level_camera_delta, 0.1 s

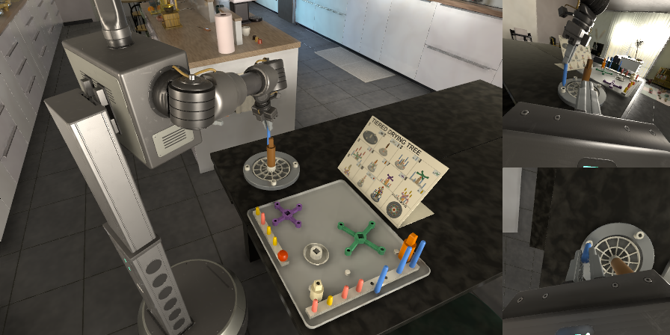R 41 778 1232, 17 96 21, 76 1 -65, 12. L -186 765 1267, 88 0 -47, -47 0 -88, 0. Base. Camera 1753, -3 64 77, 100 5 0

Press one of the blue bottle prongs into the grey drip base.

R500504500500500500488 L500500500500500500501 B500500500
